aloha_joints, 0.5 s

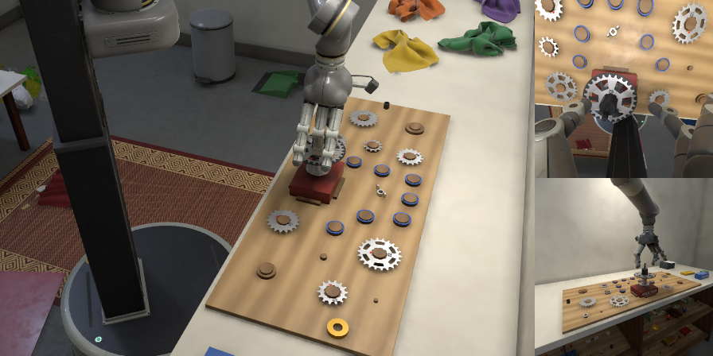R joints -19 85 -78 116 64 92 0, 432 -296 185, 0 0 -100, -55 -83 0, 93, tips 0 -66 176, 30 125 157, 0 51 178, -30 124 157. Torso joints 920. Base. Camera 22 -1268 924, 21 74 -64, 96 -28 -1
[-0.329, 1.484, -1.354, 2.023, 1.111, 1.597, -0.005, 0.61, 0.000, -0.066, 0.176, 0.030, 0.125, 0.157, 0.000, 0.051, 0.178, -0.030, 0.124, 0.157, 0.920, 0.000, 0.000, 0.000]

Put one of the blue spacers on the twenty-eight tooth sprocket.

[-0.198, 1.479, -1.351, 1.933, 1.089, 1.590, -0.039, 0.39, 0.000, -0.048, 0.176, 0.030, 0.125, 0.157, 0.000, 0.034, 0.161, -0.030, 0.124, 0.157, 0.921, 0.000, 0.000, 0.000]
